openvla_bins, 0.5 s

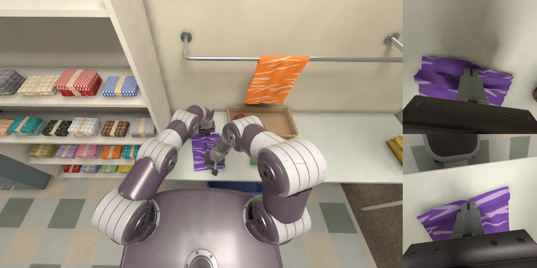R 45 175 905, -22 53 82, -98 -8 -21, 3. L 31 10 1017, 2 51 86, 99 -10 3, 2. Base. Head 0 57. Camera 877, 0 -54 -84

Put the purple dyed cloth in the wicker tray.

128 124 122 128 128 128 9 129 122 117 128 128 128 8 128 128 128 128 128
